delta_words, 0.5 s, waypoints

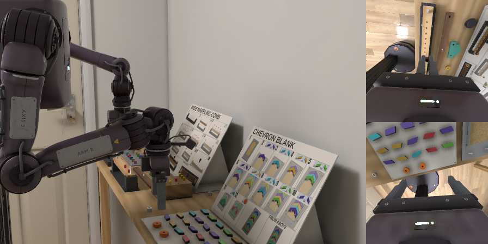R -69 407 1185, 0 100 0, 17 0 -99, 110. L -236 375 1769, 0 100 -1, 95 0 33, 8. Base. Camera 531, 0 17 99, 100 1 0

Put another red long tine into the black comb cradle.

R right 0 tipaway 0 L left 12 down 32 away 13 tipaway 0 close 8 B500500500
